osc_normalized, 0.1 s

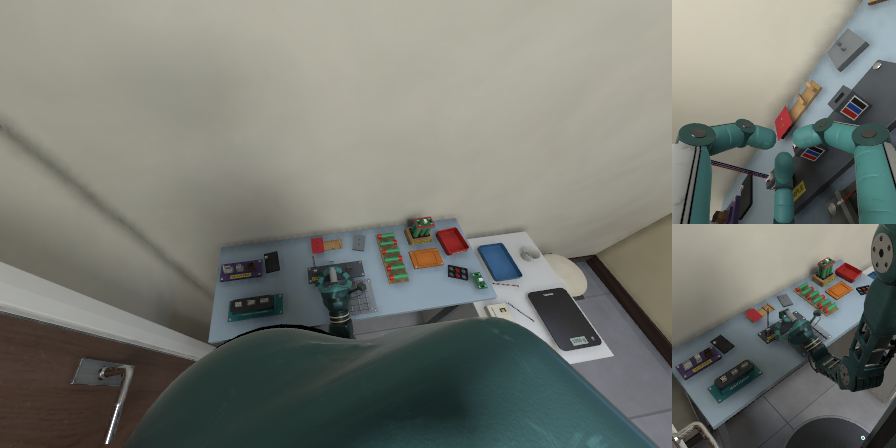R 393 -236 57, 88 -44 -18, -18 3 -98, 19, tips 0 -17 136, 16 9 137, -16 9 137. Base. Head -35 55. Camera 90 -42 824, 47 -33 -82, -57 -82 0

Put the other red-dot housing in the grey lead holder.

[-0.005, 0.048, 0.041, -0.101, 0.011, 0.024, 0.75, 0.000, 0.000, 0.000, -0.005, 0.000, -0.007, 0.000, 0.000, 0.000, 0.000, 0.000, 0.000, 0.000, 0.000]
